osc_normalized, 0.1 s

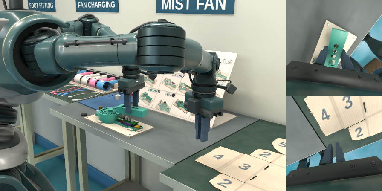R 439 -339 98, 0 0 -100, 3 -100 0, 10. L 403 23 83, 0 0 -100, -88 -48 0, 37. Base. Camera -109 -980 452, 47 84 -27, 87 -49 0

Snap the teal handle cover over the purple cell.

[0.000, 0.000, 0.000, 0.000, 0.000, 0.000, 0.81, -0.013, 0.020, -0.017, 0.003, 0.004, -0.101, 0.50, 0.000, 0.000, 0.000]
